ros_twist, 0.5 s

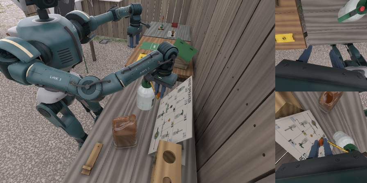R 588 -70 304, 0 -1 -100, -93 36 0, 17. L 359 326 345, -2 1 -100, -30 -96 0, 59. Base. Camera 594 -553 746, -16 72 -68, 97 25 3

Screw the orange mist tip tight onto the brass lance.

right_twist: {linear: {x: 0.000, y: 0.000, z: 0.000}, angular: {x: 0.00, y: 0.00, z: 0.00}}
right_gripper: {position: 0.000}
left_twist: {linear: {x: 0.000, y: 0.000, z: 0.000}, angular: {x: 0.00, y: 0.00, z: 0.00}}
left_gripper: {position: 0.059}
cmd_vel: {linear: {x: 0.000, y: 0.000}, angular: {z: 0.000}}
